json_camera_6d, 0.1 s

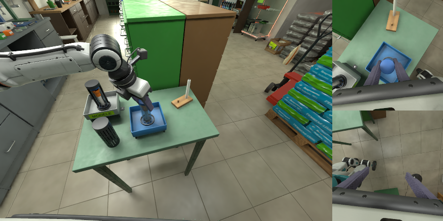R 442 95 230, 0 67 74, 100 3 -3, 128. L -84 -21 500, 19 42 89, 83 41 -37, 41. Base. Camera 1345, 0 -67 -74
{"right": {"position": [0.442, 0.095, 0.230], "rotation": [0.040, -0.741, 0.670, 0.999, 0.030, -0.027], "gripper": 0.128}, "left": {"position": [-0.084, -0.021, 0.500], "rotation": [0.517, -0.812, 0.270, 0.834, 0.406, -0.374], "gripper": 0.041}, "base": [0.000, 0.000, 0.000]}

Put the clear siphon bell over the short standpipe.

{"right": {"position": [0.442, 0.095, 0.230], "rotation": [0.040, -0.741, 0.670, 0.999, 0.030, -0.027], "gripper": 0.128}, "left": {"position": [-0.084, -0.020, 0.500], "rotation": [0.517, -0.812, 0.270, 0.834, 0.406, -0.374], "gripper": 0.068}, "base": [0.000, 0.000, 0.000]}
